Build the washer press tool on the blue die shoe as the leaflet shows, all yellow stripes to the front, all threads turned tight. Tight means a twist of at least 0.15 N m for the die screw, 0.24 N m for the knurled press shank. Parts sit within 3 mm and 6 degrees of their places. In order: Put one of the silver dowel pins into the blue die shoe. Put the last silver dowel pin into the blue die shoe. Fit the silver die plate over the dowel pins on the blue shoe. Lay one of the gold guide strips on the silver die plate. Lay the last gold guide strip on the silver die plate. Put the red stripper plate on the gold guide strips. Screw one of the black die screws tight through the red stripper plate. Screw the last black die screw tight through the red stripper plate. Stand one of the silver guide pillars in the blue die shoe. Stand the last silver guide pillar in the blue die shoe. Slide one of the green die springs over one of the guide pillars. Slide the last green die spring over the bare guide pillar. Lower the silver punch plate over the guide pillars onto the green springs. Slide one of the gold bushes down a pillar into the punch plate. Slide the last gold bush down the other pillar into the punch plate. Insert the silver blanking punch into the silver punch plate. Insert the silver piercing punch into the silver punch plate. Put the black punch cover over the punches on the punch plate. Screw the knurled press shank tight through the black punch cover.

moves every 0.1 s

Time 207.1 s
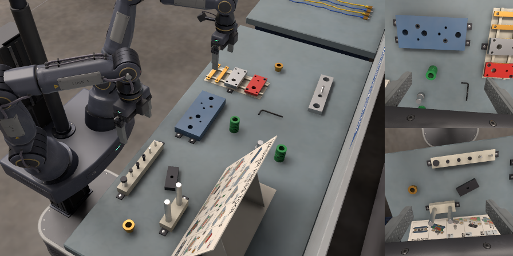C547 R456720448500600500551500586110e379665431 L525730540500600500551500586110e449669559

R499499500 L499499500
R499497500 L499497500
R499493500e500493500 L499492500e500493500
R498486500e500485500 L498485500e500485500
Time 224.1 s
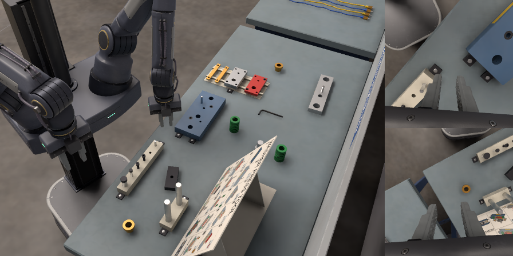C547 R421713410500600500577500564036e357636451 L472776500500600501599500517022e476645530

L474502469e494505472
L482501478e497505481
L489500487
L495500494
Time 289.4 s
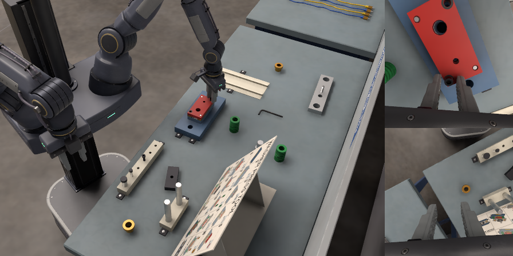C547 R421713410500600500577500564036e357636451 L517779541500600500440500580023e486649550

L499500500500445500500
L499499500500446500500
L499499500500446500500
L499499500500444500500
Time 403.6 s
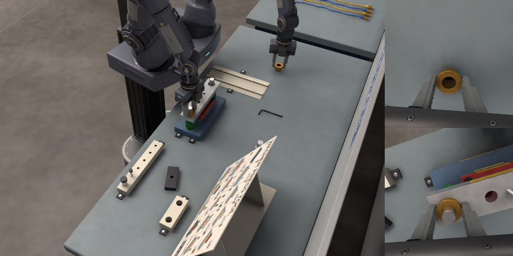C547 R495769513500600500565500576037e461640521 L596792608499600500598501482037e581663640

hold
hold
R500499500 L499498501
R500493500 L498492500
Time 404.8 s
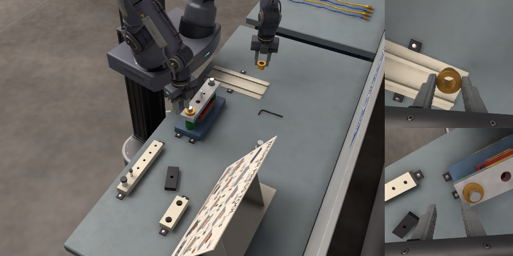C547 R486758502500600500579500562037e447636527 L571775590500600500598500482037e568650631

R469509463500519500500 L460480472
R468510464500519500500 L459481472
R469509465499519500500 L459481473
R469509464499519500500 L459481473
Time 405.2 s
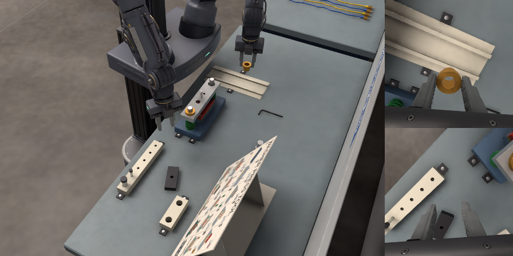C547 R473763486500600500593499536037e446639522 L553766578500600500598500482037e559645624

R470509465500519501500 L461481473
R470509464500519501500 L460481473
R470509465499519500500 L460481473
R470509466499519500500 L461481474
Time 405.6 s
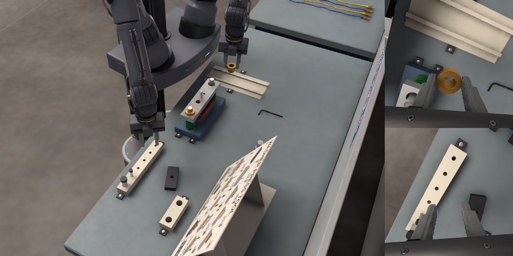C547 R461767472500600501599500512037e447644514 L537759567500600500598500482037e552642617

R470509465499519500500 L461482473
R470508465499518500500 L463486475
R470508465500518500500 L466490478
R473508468500517500500 L476495485
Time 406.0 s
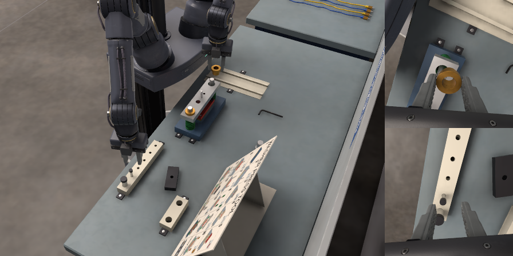C547 R447771456500600501599500483037e445651505 L521753556500600501598500482037e545642609

R475507471499516500500 L485498490
R482505479499512500500
R489502488499507500500 L498499500
R495500496
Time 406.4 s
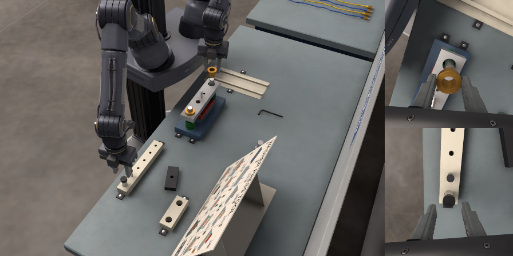C547 R439774446500600500594500465037e444657499 L517753553499600500598501482037e543643606

R498499500
R500499501500500500500
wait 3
R500499502 L501499502
R501498502 L501499503
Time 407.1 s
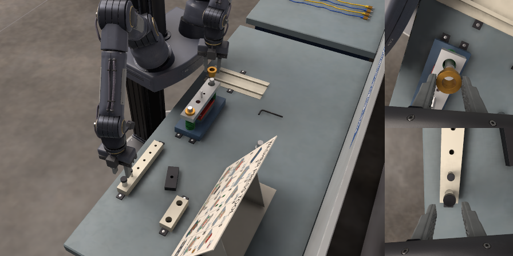C547 R439774446500600500594500465037e444657499 L517753553499600500598501482037e543642606

R501498502
hold
L500499501
hold
R500504501 L500503501
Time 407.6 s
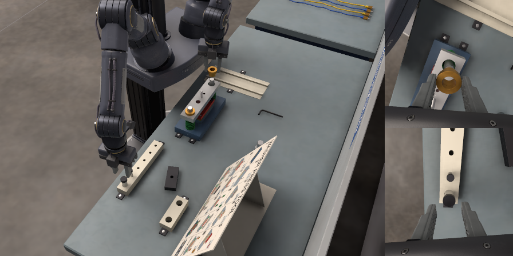C547 R439774446500600500594500465037e444657499 L517753553499600500598501482037e543642606

R500513501 L500509501
R500519501 L499512501
R500518501 L499509501
R501513501500500500463 L500506501
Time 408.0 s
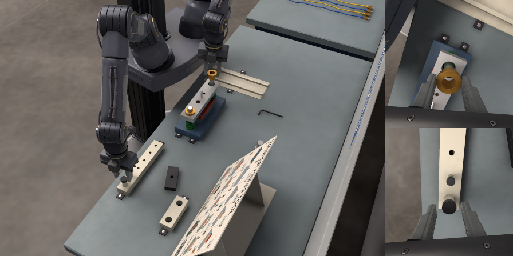C547 R439781446500600500594500465037e444661496 L517757553499600500598501482037e543644603

R500506502 L500505501
L500508502
R500499501 L499513502
L499516501
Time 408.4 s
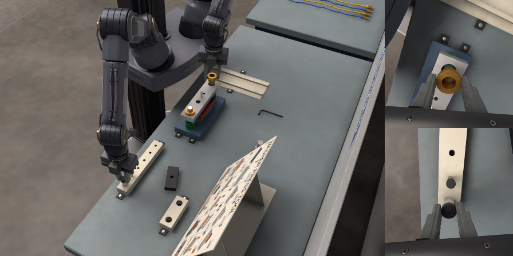C547 R439783446500600500594500465022e445663495 L517761553499600500598501482037e542646600

L500517501
L500515501
L500511501
L500507501
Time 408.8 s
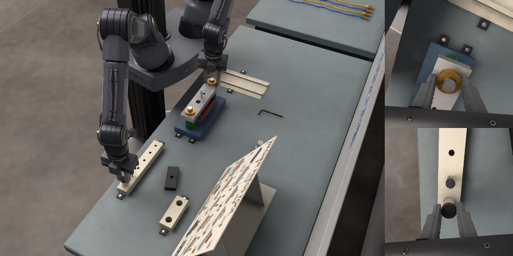C547 R439783446500600501594500465022e445663495 L517768553499600500598501482037e542649596

hold
hold
L500500501500500500511
hold
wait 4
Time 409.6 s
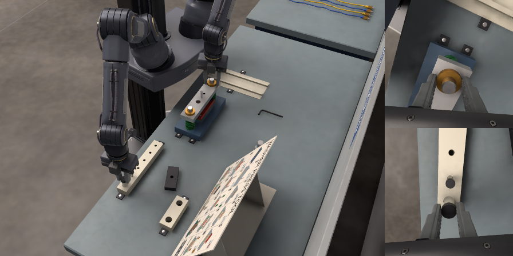C547 R439783446500600500594500465022e445663495 L517769553499600500598501482037e542649595

hold
hold
R500498501 L500497502e504501502
R500493501 L500487502
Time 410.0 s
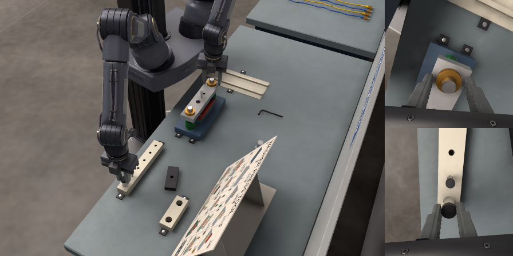C547 R439783446500600501594500465022e445663495 L517768553499600501598501482048e542649595

R500486502 L501478503
R500476502 L507475508
R500469502 L515479514
R504462507 L526494522
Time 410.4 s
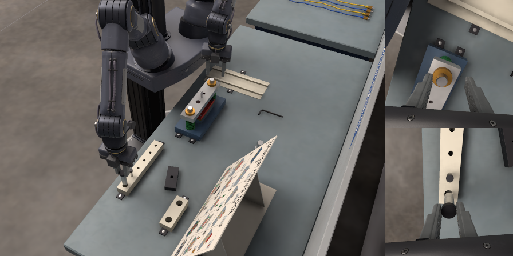C547 R440772446500600500594500465022e444657499 L522759557499600500598501482048e545644605

R509461514 L535511529
R518468524 L538522532
R525479533 L537526532
R528486537 L536527530
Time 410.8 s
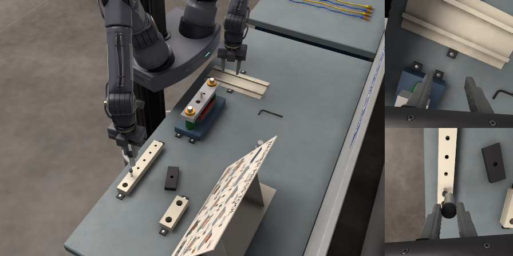C547 R448760457500600500594500465022e445646511 L538769570499600500598501482048e553645611

R529487540 L535527530
R531487542 L534527529
R531488542 L530523526
R531488541 L522517519
